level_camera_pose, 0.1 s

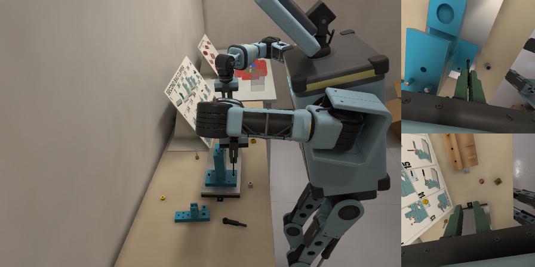R 66 630 1309, 0 100 0, 99 0 -15, 21. L 56 715 958, -5 100 1, 100 5 -4, 5. Base. Camera 851, -6 52 86, 99 11 0
R517658577500600500599500485021 L514679489495600501600505496005 B500500500

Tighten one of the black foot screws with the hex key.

L514677489495600501599504514000
